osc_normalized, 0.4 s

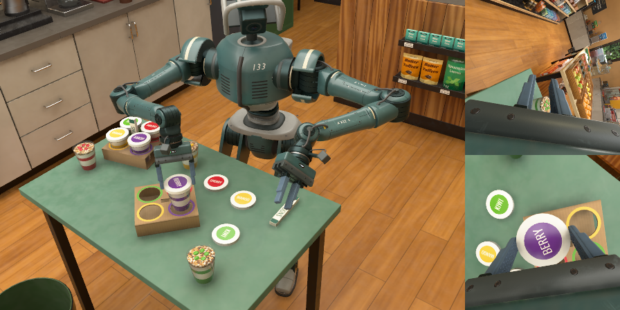R 525 -59 154, 28 18 -95, 56 -83 1, 86. L 589 307 238, 91 -1 -42, 31 -66 69, 24. Base. Camera 1454 598 1048, -73 -36 -58, -40 91 -6

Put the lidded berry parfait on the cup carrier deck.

[0.009, 0.004, -0.224, 0.001, -0.004, 0.001, -0.51, 0.000, 0.000, 0.000, 0.000, 0.000, 0.000, 0.56, 0.000, 0.000, 0.000]
